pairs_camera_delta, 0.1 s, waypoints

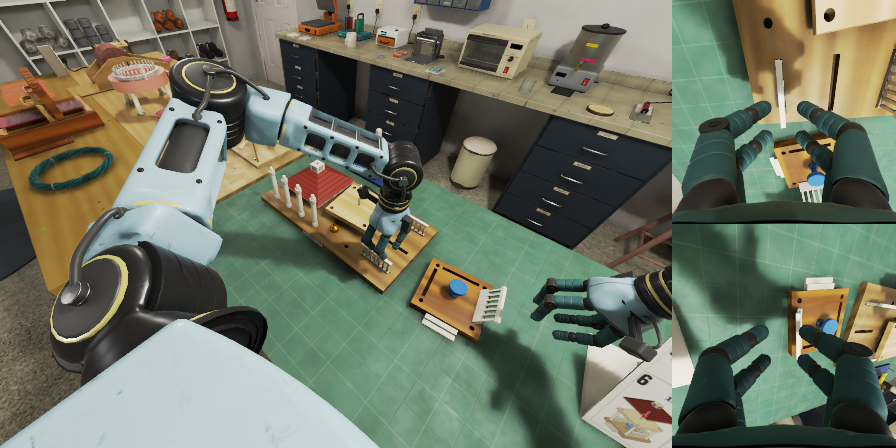R 382 164 457, -34 48 81, -75 -65 7, 30, tips 19 -23 131, 19 23 131, -19 23 131, -19 -23 131. L 113 50 607, 0 67 74, 75 -49 44, 25, tips 19 21 131, 19 -21 131, -19 -21 131, -19 21 131. Base. Camera 591, 0 -67 -74

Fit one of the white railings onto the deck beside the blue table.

R: position x=-12 y=-9 z=+35 rotation rx=+0.7 ry=+0.4 rz=+0.1 grip=+1 thumb thumb_x=+0 thumb_y=+0 thumb_z=+0 index index_x=+0 index_y=+0 index_z=+0 middle middle_x=+0 middle_y=+0 middle_z=+0 ring ring_x=+0 ring_y=+0 ring_z=+0 | L: position x=-11 y=-1 z=+8 rotation rx=-0.1 ry=-2.9 rz=-2.9 grip=-1 thumb thumb_x=+0 thumb_y=-1 thumb_z=+0 index index_x=+0 index_y=+0 index_z=+0 middle middle_x=+0 middle_y=+0 middle_z=+0 ring ring_x=+0 ring_y=+0 ring_z=+0 | base forward=+0 left=+0 turn_left=+0.0
